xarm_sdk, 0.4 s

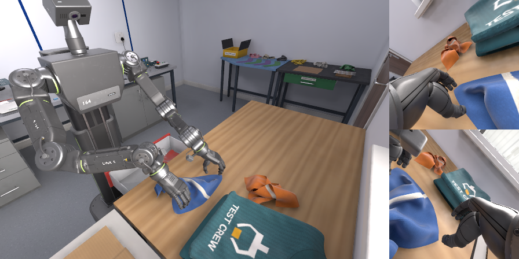R 645 -50 862, 0 0 -100, 97 26 0, 44, tips 13 11 104, 18 68 105, 3 68 105, -11 68 102, -23 70 92. L 644 163 817, 0 0 -100, -84 -55 0, 44, tips 12 -11 105, 18 -68 105, 3 -68 105, -11 -68 102, -23 -70 91. Base. Camera 964 -322 1412, -55 64 -54, 77 64 -3
right.set_servo_cartesian([644.9, -50.5, 862.5, -179.9, 0.1, 104.8])
right.set_gripper_position(463)
right.move_thumb(12.6, 11.3, 104.4)
right.move_index(17.6, 67.7, 105.0)
right.move_middle(3.3, 67.8, 105.4)
right.move_ring(-10.9, 67.5, 101.9)
right.move_little(-23.3, 70.2, 92.0)
left.set_servo_cartesian([643.9, 163.2, 816.7, -179.9, 0.2, -56.7])
left.set_gripper_position(463)
left.move_thumb(12.3, -11.2, 104.5)
left.move_index(17.7, -67.6, 105.1)
left.move_middle(3.4, -67.7, 105.2)
left.move_ring(-10.8, -68.2, 101.8)
left.move_little(-22.7, -70.0, 91.5)
base.move(0.0, 0.0, 0.0)

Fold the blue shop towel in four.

right.set_servo_cartesian([644.9, -50.2, 862.5, -179.9, 0.1, 104.9])
right.move_thumb(12.7, 11.1, 104.4)
right.move_index(17.6, 67.9, 105.1)
right.move_middle(3.3, 67.3, 105.4)
right.move_little(-23.2, 69.7, 92.0)
left.set_servo_cartesian([643.3, 161.8, 793.6, -180.0, 0.1, -57.0])
left.set_gripper_position(464)
left.move_thumb(12.4, -11.6, 104.5)
left.move_index(17.7, -67.1, 105.1)
left.move_middle(3.4, -67.1, 105.1)
left.move_ring(-10.8, -67.9, 101.9)
left.move_little(-22.8, -69.4, 91.4)
base.move(-0.1, 0.1, 0.0)
